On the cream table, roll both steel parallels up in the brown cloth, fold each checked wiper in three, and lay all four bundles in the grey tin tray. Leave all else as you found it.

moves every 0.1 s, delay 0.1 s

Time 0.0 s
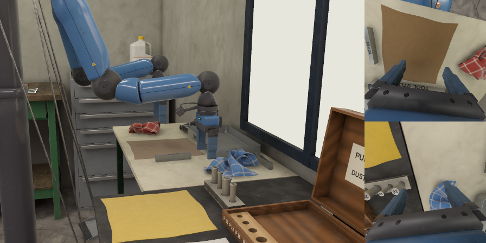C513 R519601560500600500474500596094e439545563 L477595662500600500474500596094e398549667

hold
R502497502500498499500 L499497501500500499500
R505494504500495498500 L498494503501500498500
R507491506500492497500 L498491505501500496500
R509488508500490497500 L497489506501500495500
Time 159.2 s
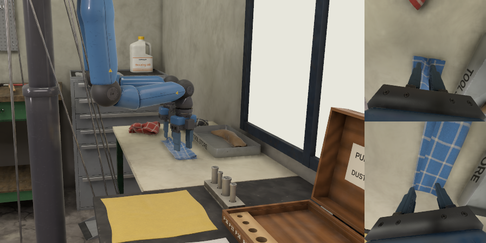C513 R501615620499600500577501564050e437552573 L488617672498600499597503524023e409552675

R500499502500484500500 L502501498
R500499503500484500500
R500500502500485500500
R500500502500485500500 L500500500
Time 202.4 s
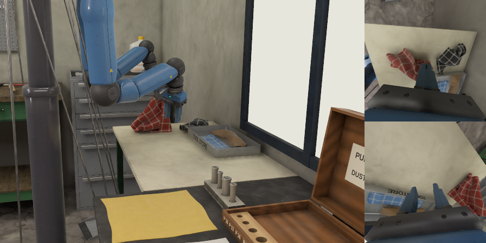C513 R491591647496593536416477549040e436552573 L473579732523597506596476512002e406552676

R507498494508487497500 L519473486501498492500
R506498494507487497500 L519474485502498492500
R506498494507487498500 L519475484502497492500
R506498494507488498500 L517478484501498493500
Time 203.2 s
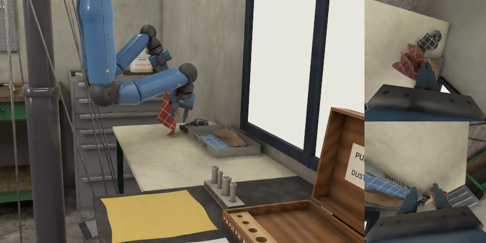C513 R497590641486584553402480507040e435552572 L488558718543590512588456518002e407552677

R505497496509489494500 L514485480500498496500
R505497496509489494500 L513485480500498497500
R505497496509490494500 L513486480500499496500
R505497497509491495500 L513488481499499497500
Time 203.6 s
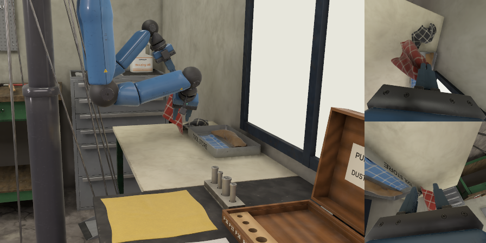C513 R499588640484577562401490488040e435552572 L493551709547587514585451520002e409552677

R504498497508491495500 L511489483499499497500
R504498497506493496500 L509491486500499497500
R503498498504495497500 L506494490500499498500
R501499499502497498500 L503497495
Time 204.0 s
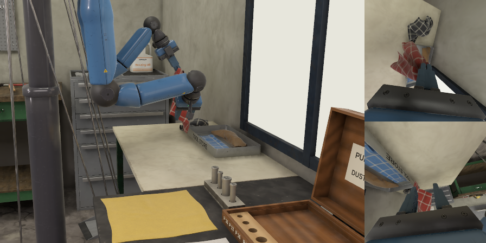C513 R501587638482571568403499476040e436552572 L498547701551585514582447522002e412552677

hold
hold
hold
hold
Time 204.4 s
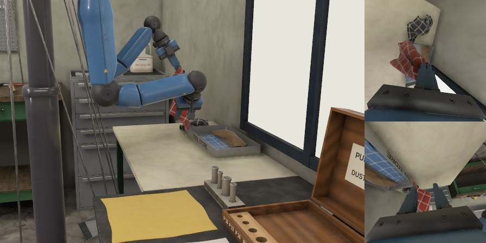C513 R501587638482571568403500474040e436552572 L498547701551585514582447522002e412552677

hold
hold
hold
hold
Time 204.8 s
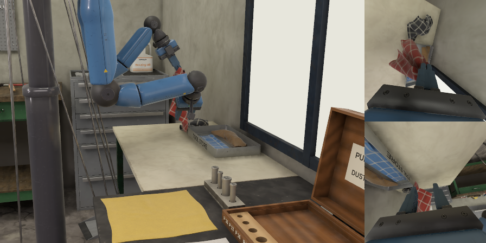C513 R501587638482571568403500474040e436552572 L498547701551585514582447522002e412552677

hold
hold
hold
hold
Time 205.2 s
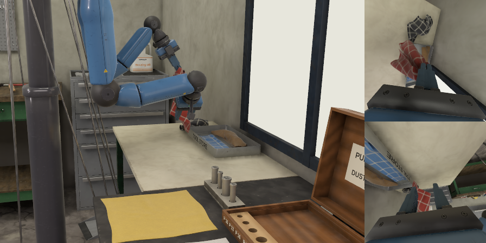C513 R501587638482571568403500474040e436552572 L498547701551585514582447522002e412552677

hold
hold
hold
hold
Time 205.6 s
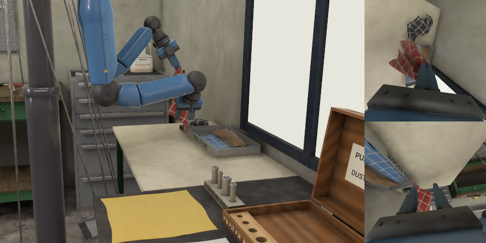C513 R501587638482571568403500474040e436552572 L498547701551585514582447522002e412552677

hold
hold
hold
hold
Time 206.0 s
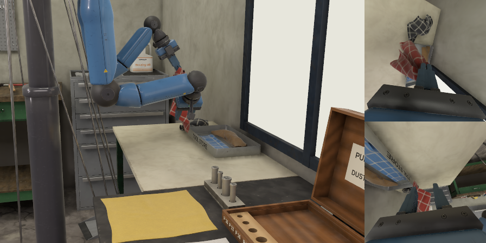C513 R501587638482571568403500474040e436552572 L498547701551585514582447522002e412552677

hold
hold
hold
hold
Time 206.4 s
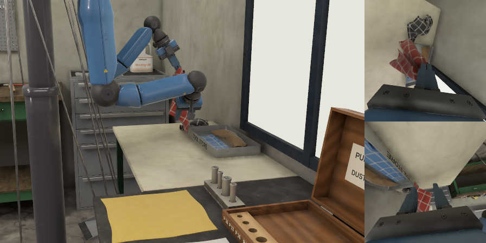C513 R501587638482571568403500474040e436552572 L498547701551585514582447522002e412552677

hold
hold
hold
hold
